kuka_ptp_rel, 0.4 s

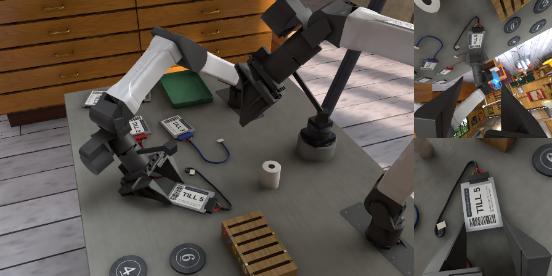R joints 22 55 62 76 58 67, 404 -24 835, -37 42 -83, 75 66 1, 69. L joints 65 -14 101 55 119 -2, 262 64 1050, 66 -28 -70, 68 61 40, 75. Camera 660 650 1534, -36 -71 -61, -89 46 -1

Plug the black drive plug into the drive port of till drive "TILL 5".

R: PTP_REL {A1 0.00, A2 -0.01, A3 -0.34, A4 0.73, A5 0.02, A6 0.23}
R: GRIP(75.0)
